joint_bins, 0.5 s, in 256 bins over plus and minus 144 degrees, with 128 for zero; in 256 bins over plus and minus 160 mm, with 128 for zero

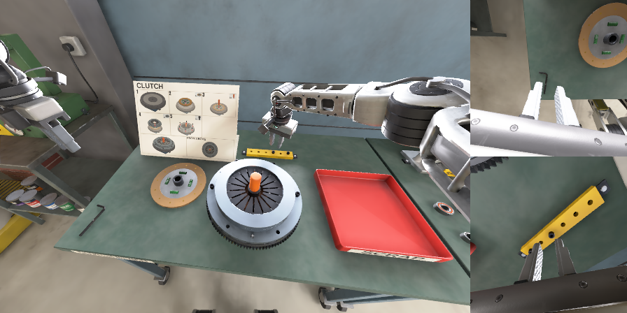R joints 91 17 -112 55 -86 70 -105, 604 -163 83, 13 -9 -99, 59 81 1, 22. L joints 76 72 -59 95 -93 108 1, 419 420 232, 0 0 -100, -34 -94 1, 22. Torso joints 465. Base. Head 0 45. Camera 121 0 491, 71 0 -71, 0 -100 0

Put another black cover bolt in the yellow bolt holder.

131 129 127 132 133 132 161 50 128 128 128 128 128 128 128 50 128 128 128 128 128 128
